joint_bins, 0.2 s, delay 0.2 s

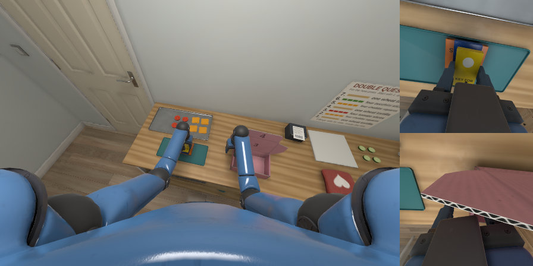R joints 0 7 95 0 -102 0, 478 -212 111, 0 0 -100, 0 -100 0, 63. L joints -14 21 66 1 -87 1, 543 94 57, -1 -1 -100, -23 -97 1, 49. Torso joints 797. Base. Head 0 57. Camera 100 0 909, 54 0 -84, 0 -100 0

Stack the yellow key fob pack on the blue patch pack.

128 128 127 128 128 128 170 128 129 126 128 130 128 117 128 128 128 128 128 128
